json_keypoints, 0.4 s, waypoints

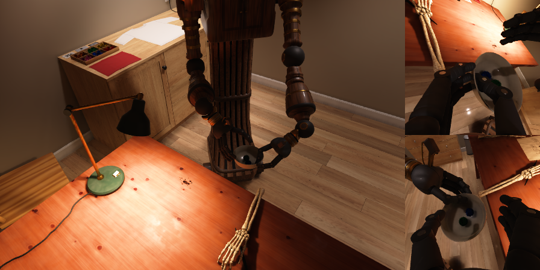R 611 -105 149, 60 54 -59, 63 -77 -8, 105, tips 0 -63 146, 23 59 147, 0 60 147, -23 60 147. L 653 -27 86, 23 -84 -50, -83 -44 36, 0, tips 0 8 144, 23 -4 145, 0 -7 146, -23 -3 145. Camera 1412 -310 955, -75 5 -66, 12 99 -6
{"right": {"points": [539.2, -170.5, 220.0, 571.5, -56.7, 154.2, 650.0, -153.7, 144.0], "thumb": [0.0, -63.1, 145.5], "index": [23.0, 58.7, 146.7], "middle": [0.0, 59.8, 147.0], "ring": [-23.0, 59.6, 146.9]}, "left": {"points": [626.3, 73.4, 146.4, 645.0, -31.3, 89.8, 661.6, -22.5, 82.7], "thumb": [0.0, 8.1, 144.4], "index": [23.0, -3.5, 145.3], "middle": [0.0, -6.7, 146.1], "ring": [-23.0, -2.9, 144.7]}}

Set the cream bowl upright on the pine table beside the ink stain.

{"right": {"points": [542.3, -182.3, 218.0, 584.0, -76.9, 154.9, 643.3, -154.6, 141.5], "thumb": [0.0, -52.1, 145.2], "index": [23.0, 39.4, 146.7], "middle": [0.0, 41.8, 147.0], "ring": [-23.0, 41.6, 147.0]}, "left": {"points": [627.7, 71.8, 146.5, 646.1, -32.9, 90.1, 662.7, -24.2, 82.9], "thumb": [0.0, -12.5, 133.0], "index": [23.0, 5.7, 140.3], "middle": [0.0, 9.8, 138.3], "ring": [-23.0, 10.3, 137.9]}}
